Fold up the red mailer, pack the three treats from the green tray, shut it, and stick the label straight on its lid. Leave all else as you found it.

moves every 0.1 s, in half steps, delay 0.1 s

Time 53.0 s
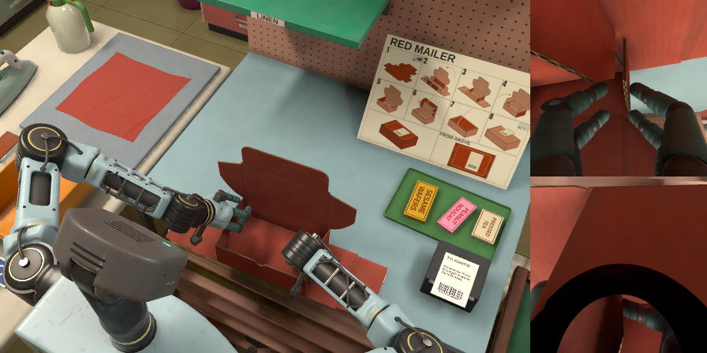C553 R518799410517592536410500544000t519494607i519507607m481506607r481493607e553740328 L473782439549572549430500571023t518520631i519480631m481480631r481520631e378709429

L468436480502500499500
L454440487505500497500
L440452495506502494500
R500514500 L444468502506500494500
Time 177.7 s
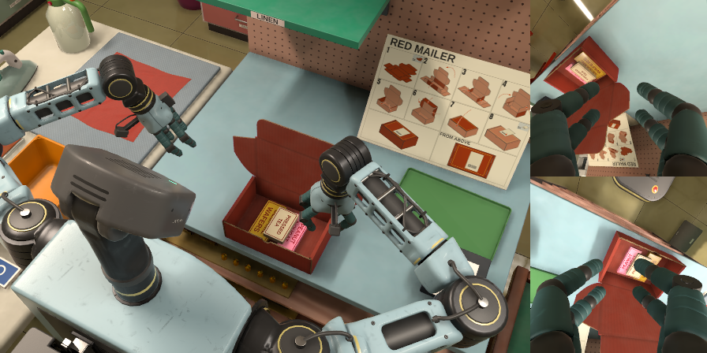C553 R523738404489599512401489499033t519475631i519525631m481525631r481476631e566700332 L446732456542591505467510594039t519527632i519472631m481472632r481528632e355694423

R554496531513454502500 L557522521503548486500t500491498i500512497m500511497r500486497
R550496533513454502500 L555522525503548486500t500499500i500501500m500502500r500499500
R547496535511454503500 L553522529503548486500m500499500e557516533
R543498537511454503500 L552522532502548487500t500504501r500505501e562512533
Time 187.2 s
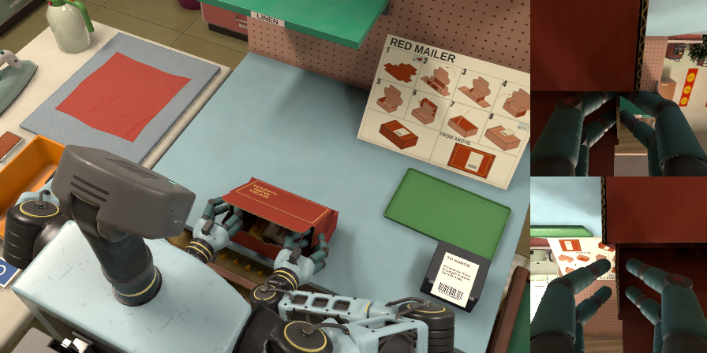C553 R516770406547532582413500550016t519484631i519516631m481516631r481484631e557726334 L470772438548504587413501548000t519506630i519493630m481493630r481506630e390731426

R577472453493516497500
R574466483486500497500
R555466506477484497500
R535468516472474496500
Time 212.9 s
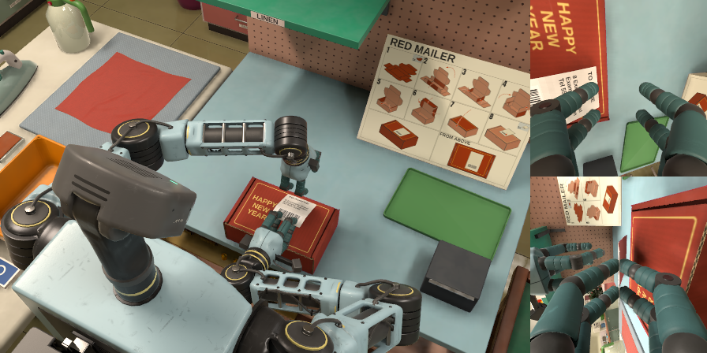C553 R499767420545530584485595474000t519495631i519506631m481506630r481495631e544732348 L512762446514595528544469584044t519530631i519470631m481470631r481530631e428709428

R496536500468500517500 L500564496
R499522498466500518500 L500554496
R498510497470500516500 L498542497
R496502498479498512500 L497532499
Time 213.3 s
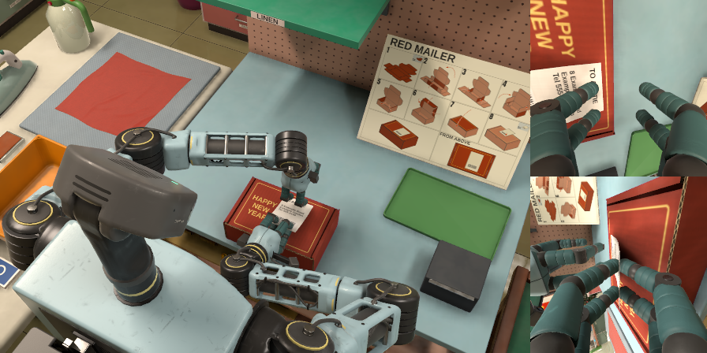C553 R499772420541548577477588458000t519495631i519506631m481506630r481495631e545732348 L513771446514595528544469584044t519530631i519470631m481470631r481530631e428713427

L497526499
L497522499
R499500498 L499518498
L499512498
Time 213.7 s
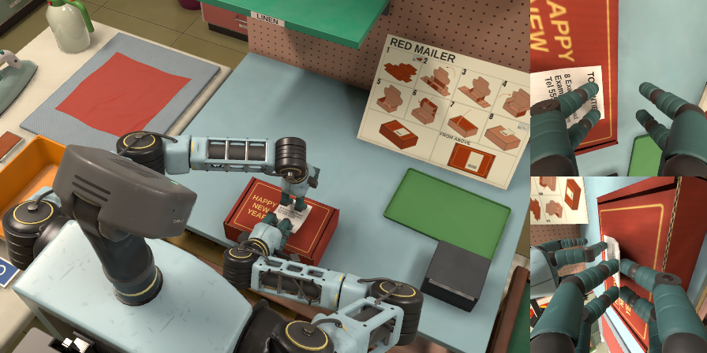C553 R499772420539553575475585453000t519495631i519506631m481507630r481495631e546731348 L512775446514595528544469584043t519530631i519470631m481471631r481530631e428714426

L499510498
hold
Li500498501m500498501
hold
Li500497501m500497501
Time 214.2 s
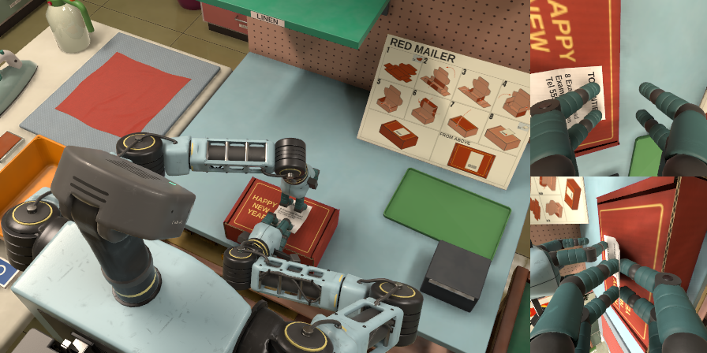C553 R499772420539553575475585453000t519495631i519506631m481507630r481495631e546731348 L512775446514595527544470584042t519530631i519472630m481472630r481530631e429715426

Rt500505498i500491496m500492496r500508496 Lm500496501
Rt500499500i500499500m500501500r500499500 Li500496501
Rt500498500i500502500m500502500r500498500 Li500496502
Rt500496500i500505500m500504500r500496500 Li500495502m500495502
Rt500489500i500511500m500510500r500490500
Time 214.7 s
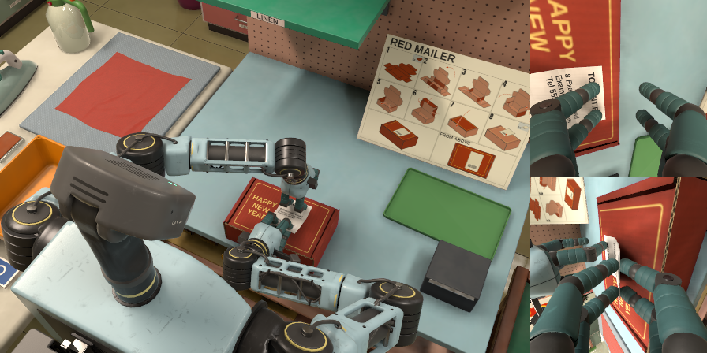C553 R498772420539553575475585453000t519493631i519508631m481509630r481492631e546731348 L512775446514595527544470584042t519530631i519472631m481472631r481530631e429715426

Rt500485500i500518499m500516500r500485500 Lm500494502
Ri500518499m500512501r500488500 Li500494501m500494501
Ri500514499m500506501
Rt500498500i500508499m500501500 Lm500494501
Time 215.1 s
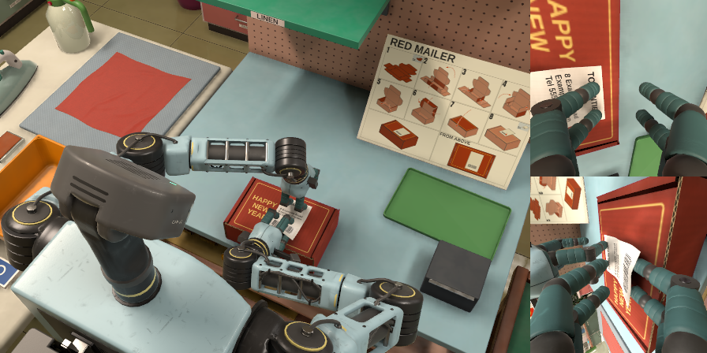C553 R499773421539553575475585453032t519478631i519526631m481522631r481479631e546731348 L512775446514595527544470584043t519530631i519471631m481471631r481530631e429714426

Li500494501m500494501
R497498490i500502499
R491496482 Lm500493501
R487494471i500500499 Li500493501
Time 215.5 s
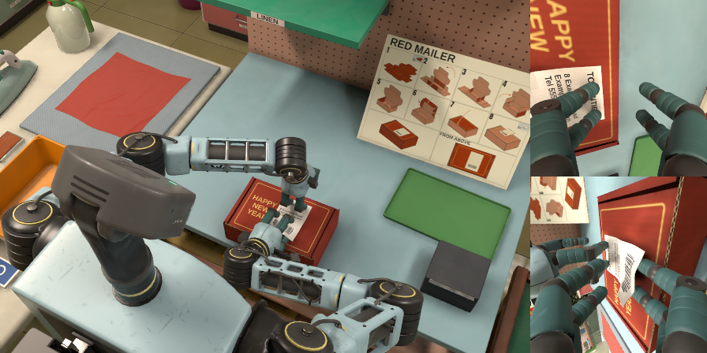C553 R498772420539553576475585454034t519478631i519528630m481523631r481478631e546731348 L512775446514595527544470584044t519530631i519470631m481470631r481530631e429714426

R482492462i500499500m500499500
R479490457497502499500i500498500
R474486450496502500500i500498500 Li500499501m500500501
R479486461496502500500i500496501 Li500501501m500501501
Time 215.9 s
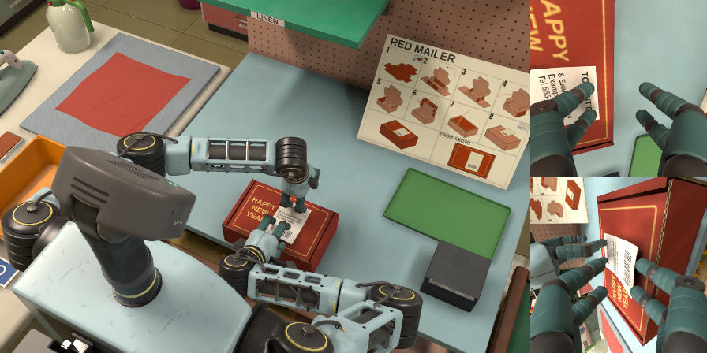C553 R495771413539553575475585453032t519478631i519526630m481522631r481478631e545733347 L513775445514595526544470585048t519530631i519466631m481465631r481530631e429714426

Li500501501m500502501
R495496491 Li500501501m500502501
Ri500498500 Li500502501m500503501
hold
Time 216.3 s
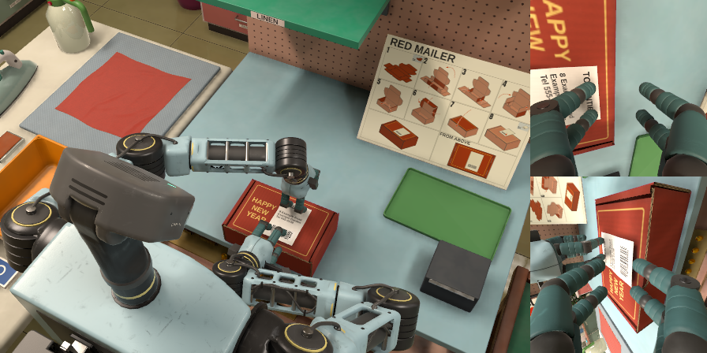C553 R494770410539554574474584452029t519478631i519523631m481522631r481478631e545733347 L512775445514596526544470585047t519530631i519467632m481466632r481530631e429714426

Li500503501m500504500
Lm500504500
Li500503500m500504500
R499502503 Li500504500m500502499
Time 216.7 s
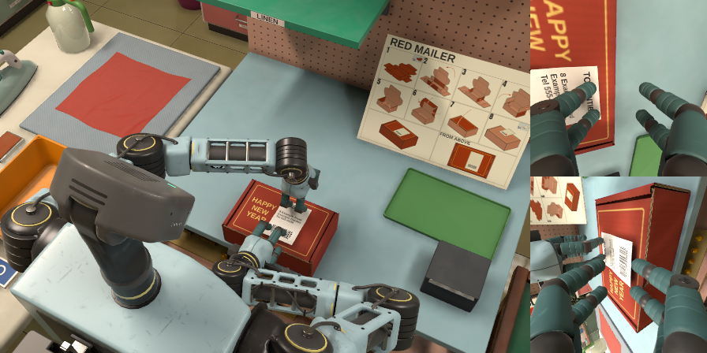C553 R494769410539554574474584452028t519478631i519522631m481522631r481478631e544733347 L512775445514596526544470585046t519530631i519468631m481470632r481530631e429714426

R500502504 Lm500500499
Li500504501
Lm500499500
hold
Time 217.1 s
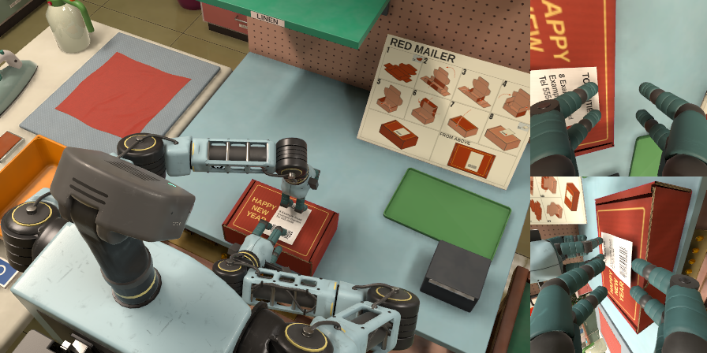C553 R494770411539554574474584452028t519478631i519522631m481522631r481478631e544733347 L512775445514595527544470585043t519530631i519471631m481471631r481530631e429715426

hold
Li500501501
Li500500501m500498501
R503498493495500503500 L500504504498502501500
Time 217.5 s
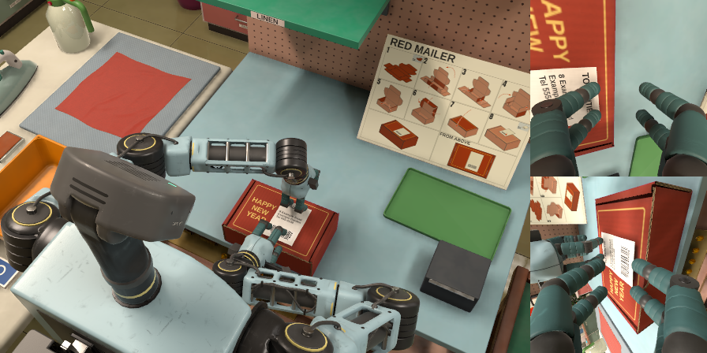C553 R494770411539554574474584452028t519478631i519522631m481522631r481478631e544733347 L512775445514595527544470585042t519530631i519472631m481471631r481530631e429715426

R509492480488500507500 L502494503491504505500i500499501
R522486463478502511500 L501490497482504509500
R536478448470502516500 L495490484473502514500i500499500
R550472439465504519500 L486494469470502516500
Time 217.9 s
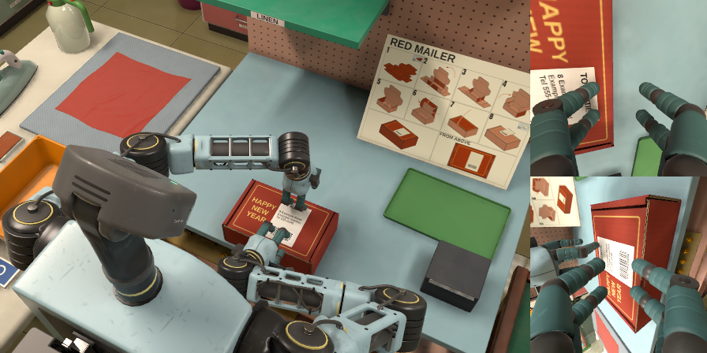C553 R497768407536564568470577444028t519478631i519522631m481522631r481478631e549732344 L513775445510598518547479586043t519530631i519471632m481469632r481530631e431714425

R561468439459504520500 L480504459470500516500i500499499m500501500
R565470449460504519500 L479510461477500512500
R562474463463504516500 L484516474
R553480472468504513500 L489518486493500504500
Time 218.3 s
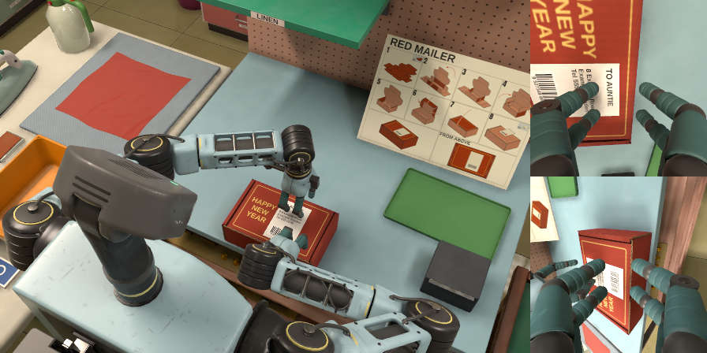C553 R507764397529580552461560430028t519478631i519522631m481522631r481478631e558725334 L510776439503600504548495588044t519530631i519470631m481470632r481530631e433714423

R549482477471504510500 L493518492
R557480475472502512500 L494514494
R579474468473500517500
R593472469475498520500 L494502494m500499500
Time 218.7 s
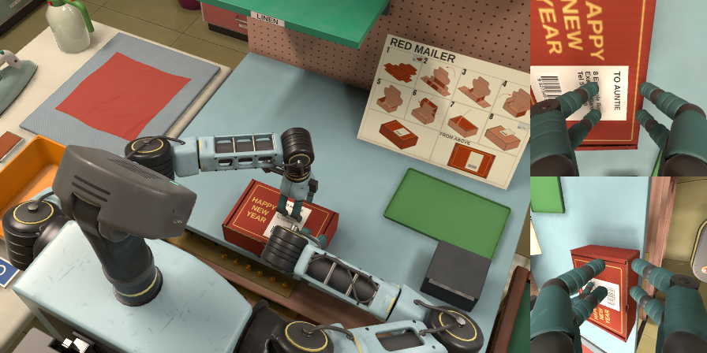C553 R516761393524590538456544422028t519478631i519522631m481522631r481478631e563718326 L509777438502600503548497588043t519530631i519471631m481472631r481530631e433715423

R594472473478498518500 L492490486
R571478482482498513500 L485486476i500498501m500497501
R540486489 L476488465
L476500465m500499500
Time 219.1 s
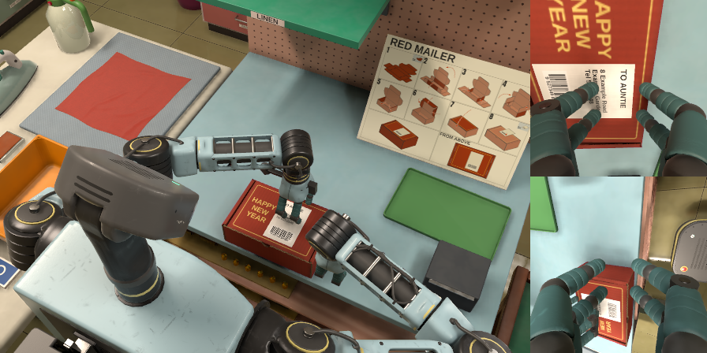C553 R530758389515595528454532417028t519478631i519522631m481522631r481478631e567709314 L508776435502600503548496588044t519530631i519470631m481470631r481530631e430715425

L482514474
R499498498500500500500 L491518485
L496514493
L494502494
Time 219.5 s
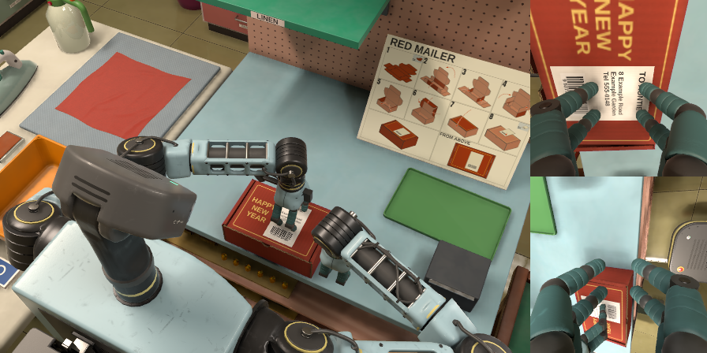C553 R530757389515595527454531417028t519478631i519522631m481522631r481478631e567709313 L506777432502600503548496588043t519530631i519470631m481471631r481530631e429717425

L492492486
L485486476i500499500
L478488464i500499500
L478500464
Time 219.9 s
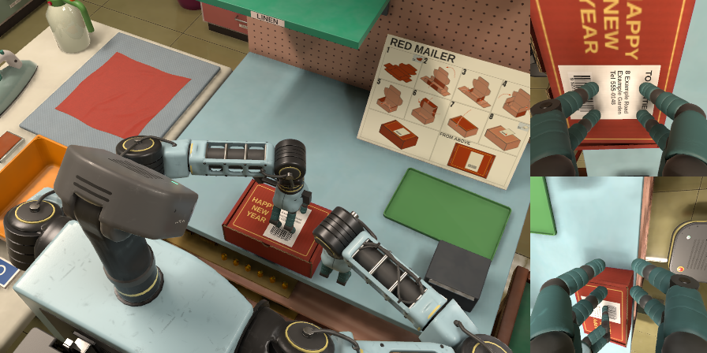C553 R530758389515595527454531417028t519478631i519522631m481522631r481478631e567709313 L504776429502600503548496588044t519530631i519470631m481470631r481530631e426717426

L482514474
L489518486
L494514494
hold
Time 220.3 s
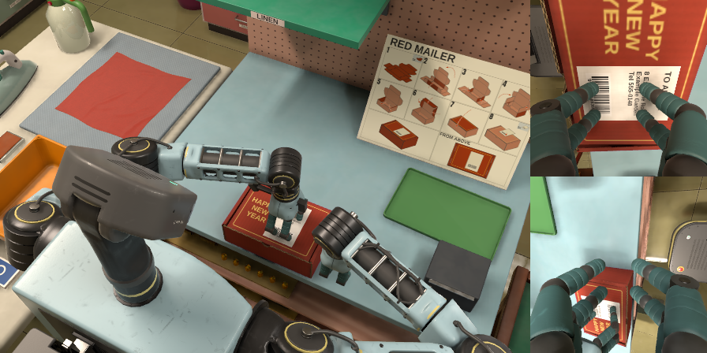C553 R530757389515595527454531417028t519478631i519522631m481522631r481478631e567709313 L502778426502600503548496588043t519530631i519471631m481471631r481530631e425718426

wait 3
R497500499 Li500498501
Lm500498501r500499500
R496498498
hold
Li500497501
Lm500497501
hold
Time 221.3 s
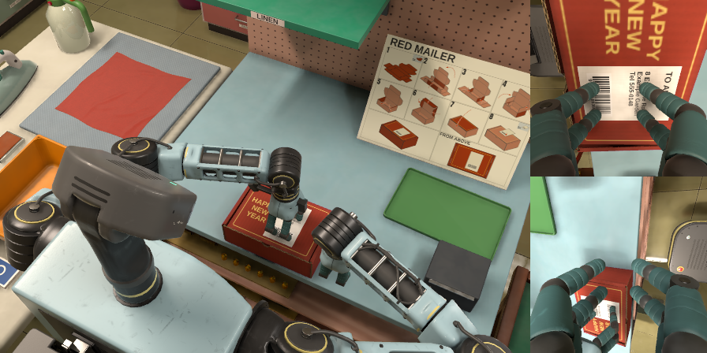C553 R530757389515595527454531417028t519478631i519522631m481522631r481478631e567709313 L502778426502600503548497588043t519530631i519471631m481471631r481530631e425718426

L497504499
L497484499i500496501
L493460500502500499500r500498500
L476428503505500497500i500498500m500498500r500499500
L450410507509500495500i500501499m500500499
L418412512514500492500i500502499m500501499r500501500
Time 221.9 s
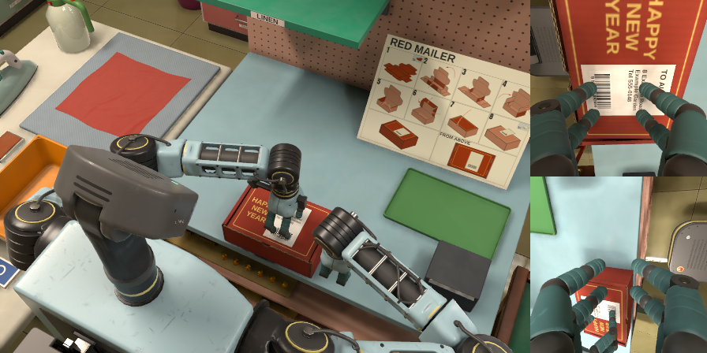C553 R530757389515595527454531417028t519478631i519522631m481522631r481478631e568709313 L501771426502600504548495588046t519530631i519468632m481468632r481529631e421715429

L393422516518500491500
L374438520522500489500m500501500
R497500499 L366448523522500489500
L362458523523500488500
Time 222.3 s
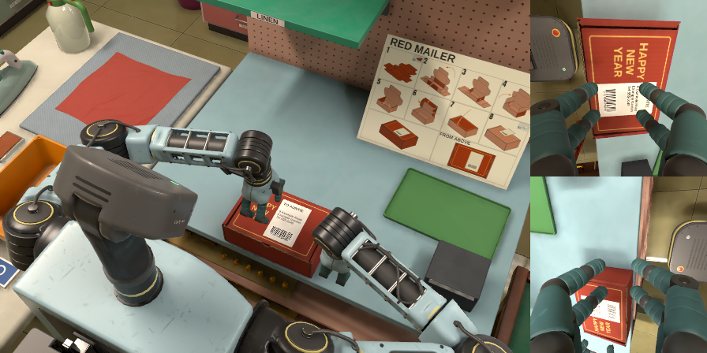C553 R530757389515595527454531417028t519478631i519522631m481522631r481478631e567709313 L484759429509599515547483587044t519530631i519470631m481470631r481530631e402711435

L364466522523500488500
L378474518520500490500
L401482514516500492500
L435490509
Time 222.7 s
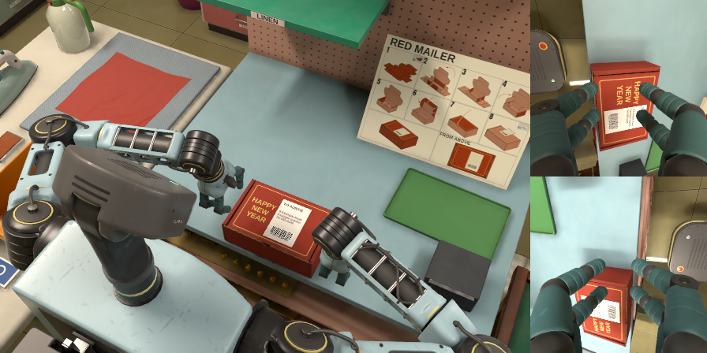C553 R530757389515595527454531417028t519478631i519522631m481522631r481478631e567709313 L464753433516595527545469584044t519530631i519470631m481470631r481530631e379708433

hold
hold
L497500499501500502500
hold
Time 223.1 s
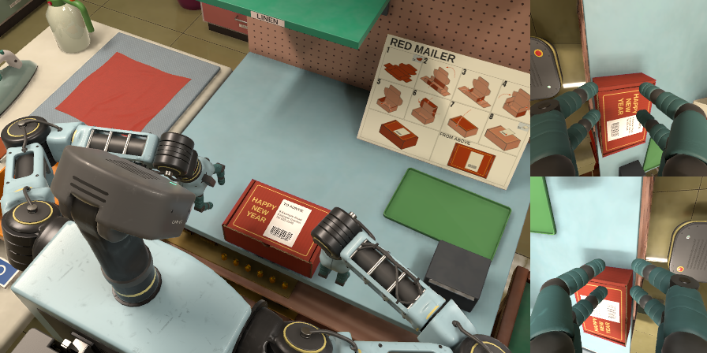C553 R530757389515595527454531417028t519478631i519522631m481522631r481478631e567709313 L458752434517594530545466583044t519530631i519470631m481470631r481530631e374707432

hold
L498498497
hold
hold
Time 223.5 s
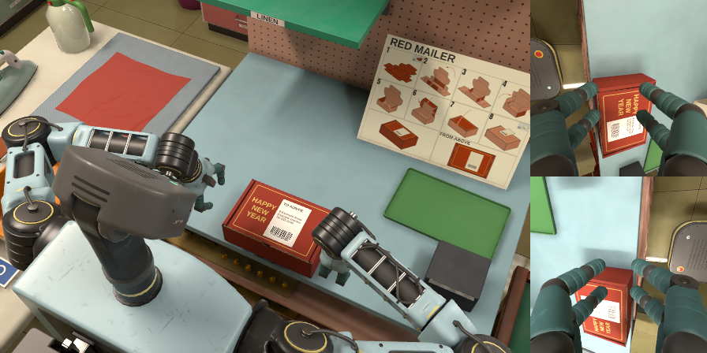C553 R530757389515595527454531417028t519478631i519522631m481522631r481478631e567709313 L458752434516594530545466582044t519530631i519470631m481470631r481530631e374707432

hold
hold
hold
hold
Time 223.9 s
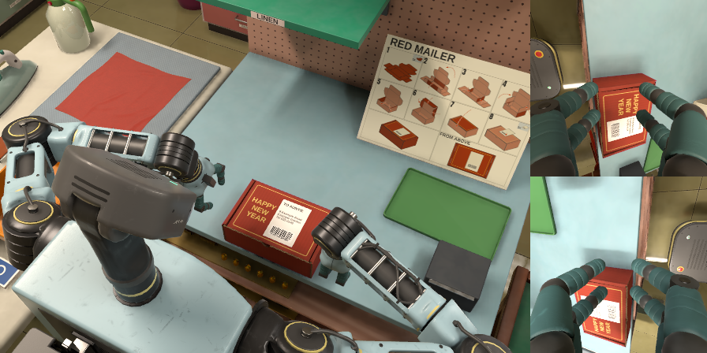C553 R530757389515595527454531417028t519478631i519522631m481522631r481478631e567709313 L458752434516594530545466582044t519530631i519470631m481470631r481530631e374707432

hold
hold
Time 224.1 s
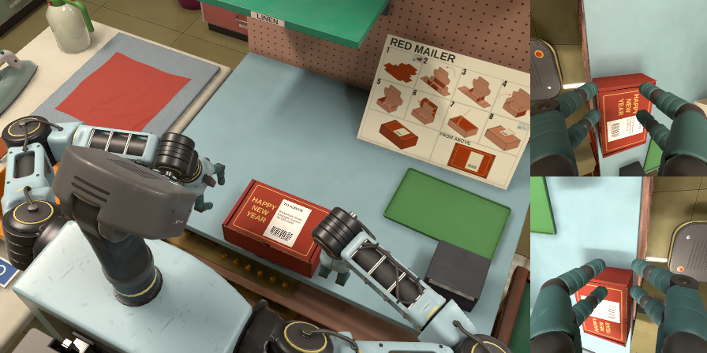C553 R530757389515595527454531417028t519478631i519522631m481522631r481478631e567709313 L458752434516594530545466582044t519530631i519470631m481470631r481530631e374707432

hold
hold
hold
hold
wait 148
done
